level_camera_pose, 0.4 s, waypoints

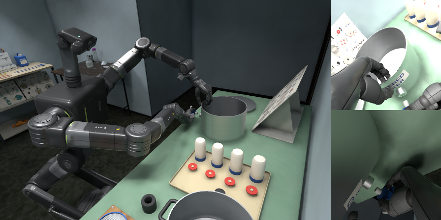R 116 576 1001, 57 1 82, 0 100 -1, 9, tips 15 31 124, 15 65 125, 6 45 62, -10 43 56, -22 42 51. L 168 506 971, 0 100 0, -82 0 58, 16, tips 15 -32 125, 24 -63 125, 6 -62 125, -10 -40 66, -21 -39 60. Base. Camera 641, -4 48 88, 100 8 0
R529644500557501582500600499009t500500500i500500500m500500500r500500500l500500500 L542627493500600500418500558016t500500500i500500500m500500500r500500500l500500500 B500500500

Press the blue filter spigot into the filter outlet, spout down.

R530645499558501582500600499000t504534484i506466484l501499500 L542627493501600500418500558001t500492500i500508500m500508500
